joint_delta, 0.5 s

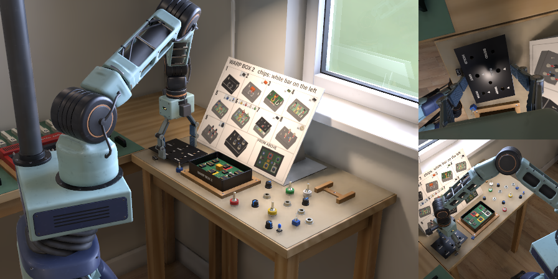R joints -29 60 35 85 -41 48 -33, 385 448 824, 0 1 -100, 93 36 1, 114. Torso joints 383. Base. Camera -163 -1256 1650, 33 85 -41, 93 -36 0

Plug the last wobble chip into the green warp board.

R503504504481505515486491 B500500500
